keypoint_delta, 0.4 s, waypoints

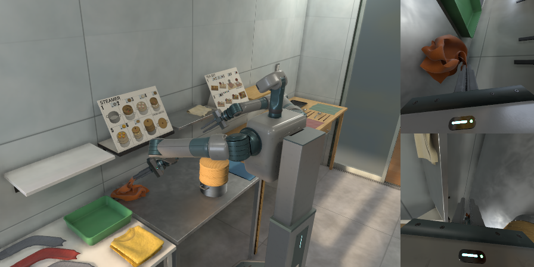R 35 814 1917, -77 61 18, 52 77 -38, 15. L -387 1036 1662, -87 47 -16, -46 -88 -9, 2. Base. Camera 1126, 1 40 92, 100 -1 0

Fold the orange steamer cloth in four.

R500500500500500500500500500 L541439452505513506503504502 B500500500
